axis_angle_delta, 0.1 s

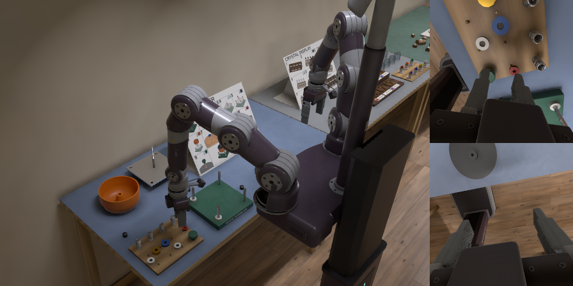R 283 -343 307, -1 0 -100, 0 -100 0, 94. L 383 294 105, 0 -1 -100, 90 -44 1, 36. Base. Camera -487 1011 1219, 57 -59 -57, -71 -70 0

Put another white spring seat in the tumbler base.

right position: 0.0 0.0 0.0
left position: -2.0 3.1 -0.9; rotation: 0.11 -0.03 -0.99 3.9
base: 0.0 0.0 0.0
